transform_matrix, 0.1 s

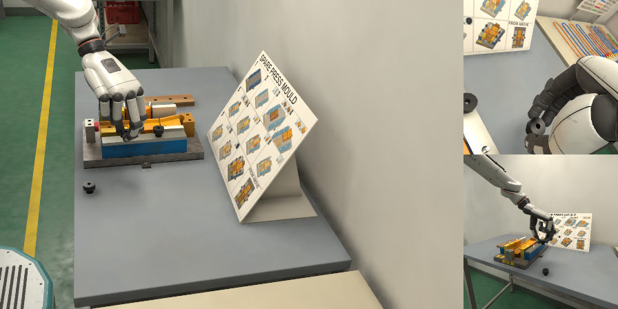R 577 -217 135, 1 -4 -100, 53 -85 4, 20, tips 21 46 176, 34 87 178, 9 88 178, -14 59 81, -31 59 74. Base. Camera 517 -1344 750, 25 82 -52, 97 -25 6
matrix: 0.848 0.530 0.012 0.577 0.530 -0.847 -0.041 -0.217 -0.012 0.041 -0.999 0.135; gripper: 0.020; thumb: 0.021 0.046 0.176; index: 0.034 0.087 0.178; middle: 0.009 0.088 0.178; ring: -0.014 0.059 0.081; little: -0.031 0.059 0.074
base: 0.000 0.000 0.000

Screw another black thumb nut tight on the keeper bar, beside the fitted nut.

matrix: 0.783 0.622 0.017 0.588 0.622 -0.782 -0.031 -0.167 -0.006 0.035 -0.999 0.134; gripper: 0.005; thumb: 0.022 0.060 0.172; index: 0.033 0.081 0.176; middle: 0.008 0.081 0.175; ring: -0.014 0.061 0.079; little: -0.030 0.059 0.072
